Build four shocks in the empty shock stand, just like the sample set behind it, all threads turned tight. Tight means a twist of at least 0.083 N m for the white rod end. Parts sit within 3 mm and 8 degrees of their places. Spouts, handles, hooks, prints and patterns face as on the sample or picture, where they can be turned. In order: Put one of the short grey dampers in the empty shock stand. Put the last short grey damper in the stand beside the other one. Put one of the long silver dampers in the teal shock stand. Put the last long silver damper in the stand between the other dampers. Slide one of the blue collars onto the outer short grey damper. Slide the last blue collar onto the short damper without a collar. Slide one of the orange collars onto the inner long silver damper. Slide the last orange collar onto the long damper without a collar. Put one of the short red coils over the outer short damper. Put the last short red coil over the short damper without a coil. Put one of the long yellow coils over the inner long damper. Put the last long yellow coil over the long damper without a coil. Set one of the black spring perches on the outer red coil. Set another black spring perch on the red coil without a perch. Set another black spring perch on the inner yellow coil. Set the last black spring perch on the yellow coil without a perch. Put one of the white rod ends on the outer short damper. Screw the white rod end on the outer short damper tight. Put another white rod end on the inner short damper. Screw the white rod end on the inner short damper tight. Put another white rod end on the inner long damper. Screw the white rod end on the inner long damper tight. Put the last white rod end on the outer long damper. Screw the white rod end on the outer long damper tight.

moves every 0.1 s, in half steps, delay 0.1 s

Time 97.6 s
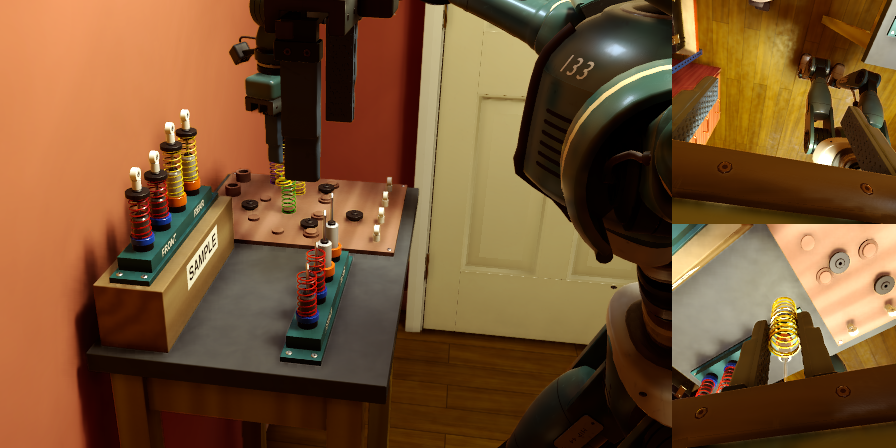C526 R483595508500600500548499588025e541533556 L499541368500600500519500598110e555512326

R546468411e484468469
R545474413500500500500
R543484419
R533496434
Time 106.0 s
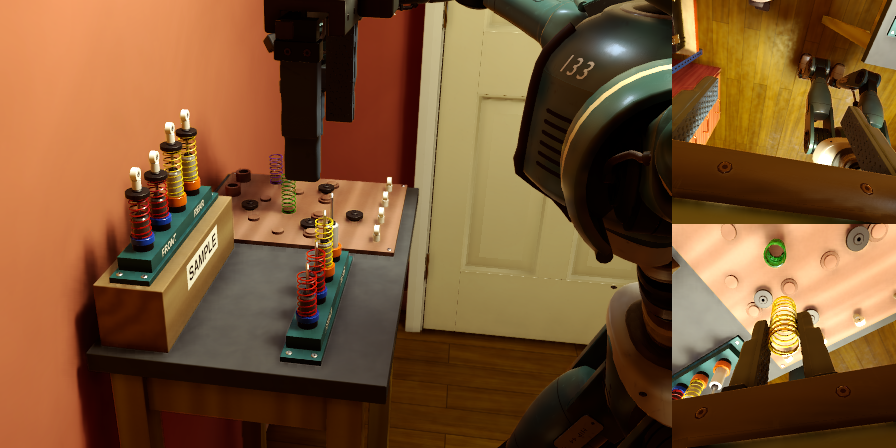C526 R492597538500600501548500588025e560538570 L499541368500600500519500598110e555512326

R522464394499500502500
R521468391e467466472
R519472390
R518476392
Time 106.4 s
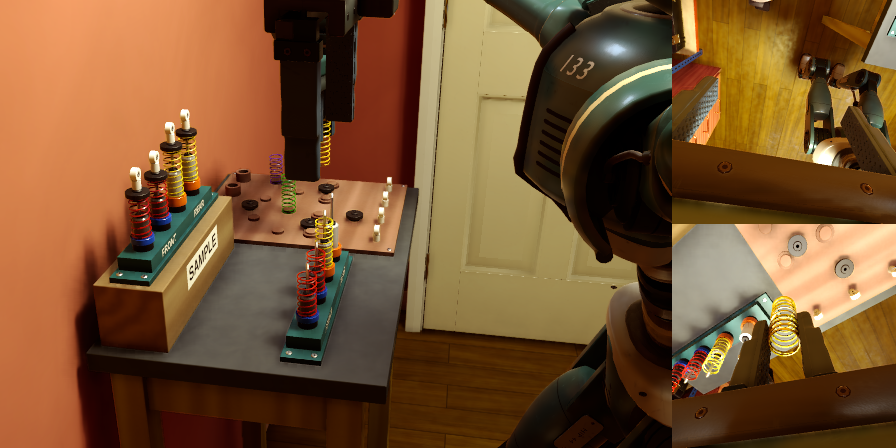C526 R497590516499600500548500588025e555532566 L499541368500600500519500598110e555512326

R516486400
R513496419
R509510444
R504514471
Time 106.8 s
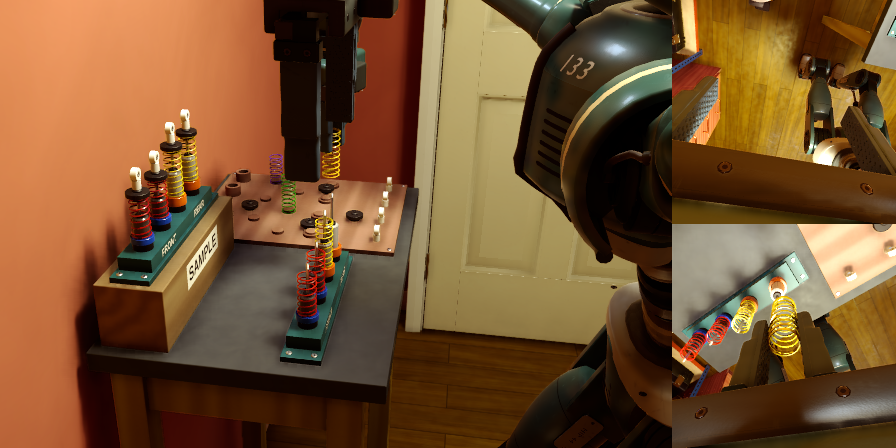C526 R500587497499600500548500588025e546528558 L499541368500600500519500598110e555512326

hold
hold
hold
R500500500
R500502500
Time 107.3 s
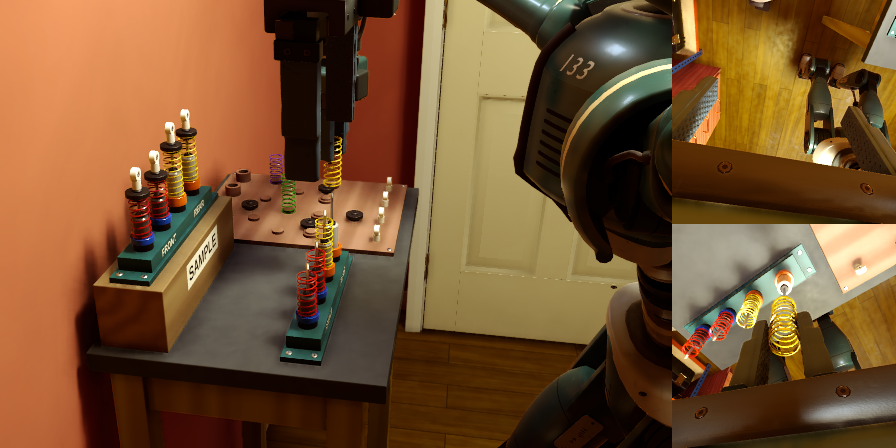C526 R500589494499600500548501588025e544528556 L499541368500600500519500598110e555512326

R500516500
R499534502e496508500
R499552502e493514501
R499560502
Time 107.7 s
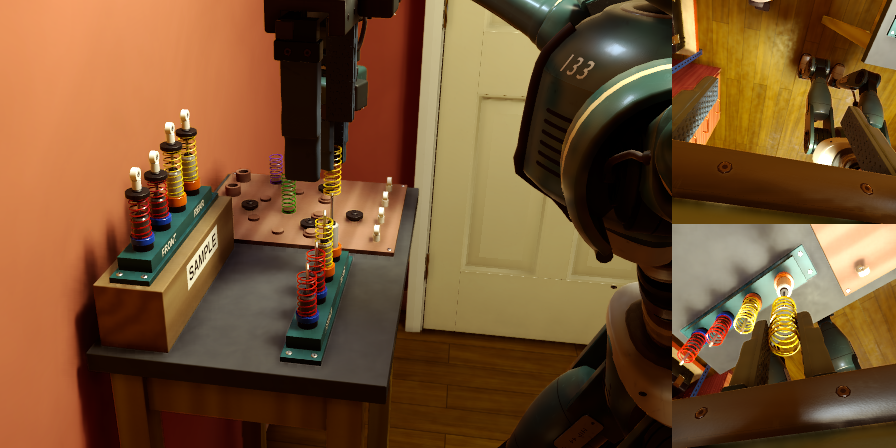C526 R500594494500600500548500588025e543529556 L499541368500600500519500598110e555512326

R500556500
R500546500
R500540500
R500538500
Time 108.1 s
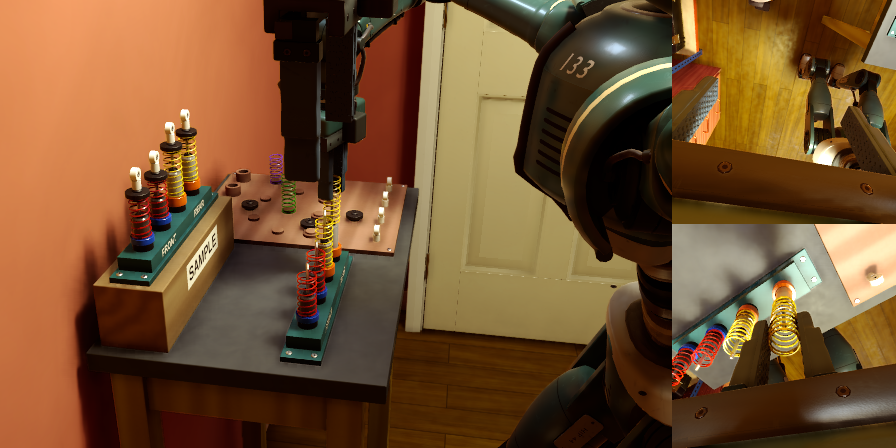C526 R500605494500600500548501588025e541533556 L499541368500600500519500598110e555512326

R500536500
R500534500
R500526500
R500520500
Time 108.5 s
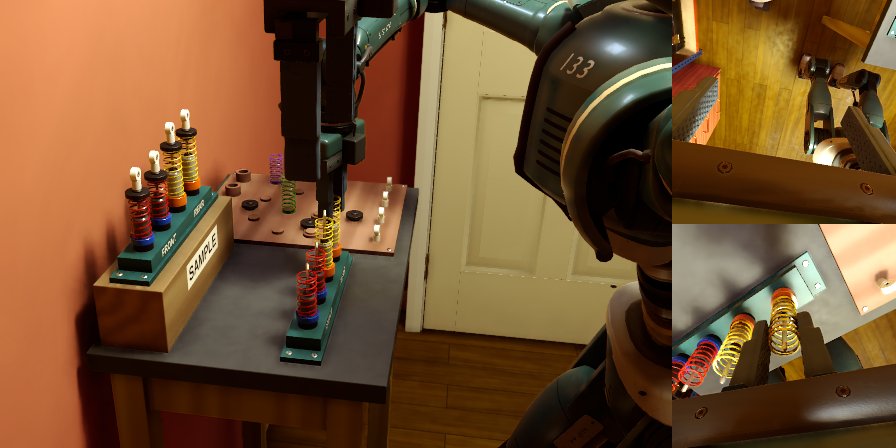C526 R500612494500600500548501588025e540537556 L499541368500600500519500598110e555512326

hold
R499504502
hold
hold
R500504500502500501514
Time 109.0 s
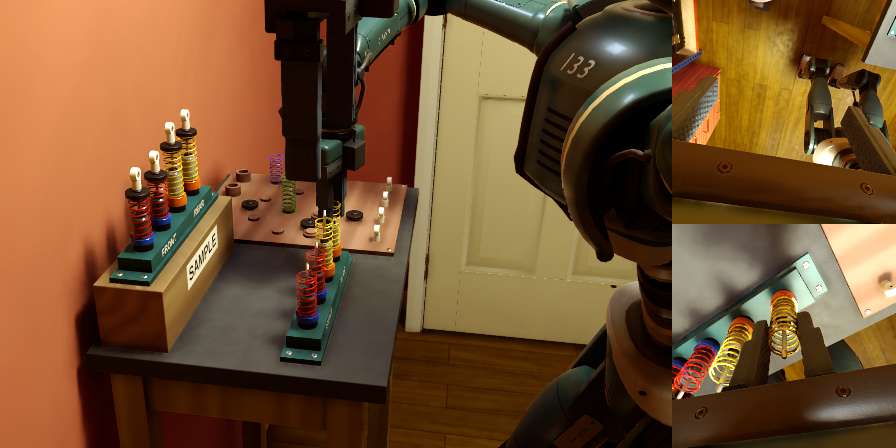C526 R500614494500600499548501588025e540538556 L499541368500600500519500598110e555512326

hold
R500502500
hold
R500488500
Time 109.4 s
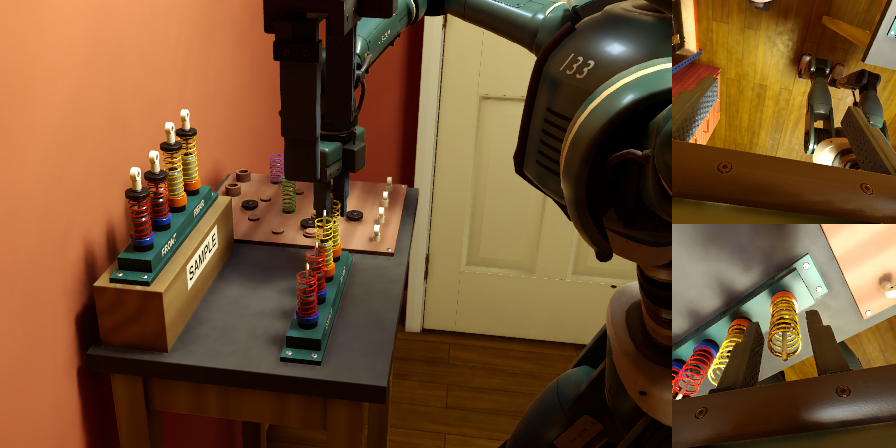C526 R500614494499600500548500588039e539538556 L499541368500600500519500598110e555512326

R500472500
R497454505e511474501
R495442513
R497442532
